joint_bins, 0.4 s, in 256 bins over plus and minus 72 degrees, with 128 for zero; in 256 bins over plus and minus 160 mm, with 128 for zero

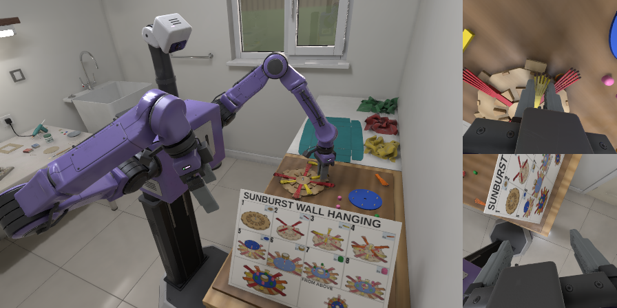R joints 149 70 72 117 -18 -118 51, 395 -244 405, 24 20 -95, 64 -77 0, 94. L joints 138 20 -11 103 -4 -38 42, 471 397 57, 0 0 -100, 67 -74 0, 19. Torso joints 713. Base. Camera 732 -595 791, -51 68 -52, 83 56 -9

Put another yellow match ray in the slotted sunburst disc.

128 128 128 128 128 128 128 255 128 130 127 129 127 129 125 0 128 128 128 128
